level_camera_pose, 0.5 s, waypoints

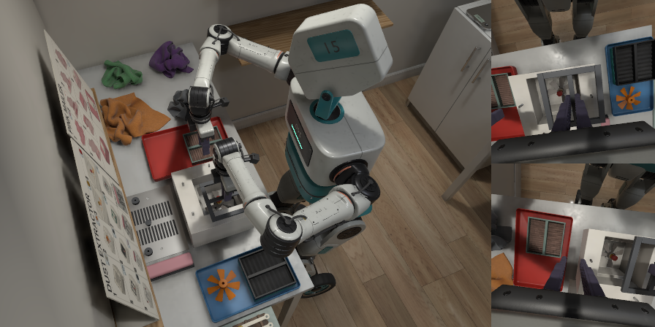R -110 1214 866, 0 100 0, 35 0 -94, 34. L -26 1216 674, -1 100 0, 35 0 -94, 11. Base. Camera 1386, 3 84 55, 100 -3 0
R473804467500600500535500406034 L494804418499600500535500406011 B500500500

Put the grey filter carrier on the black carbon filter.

R485806433500600500535499406034 L513804390500600500536500407000
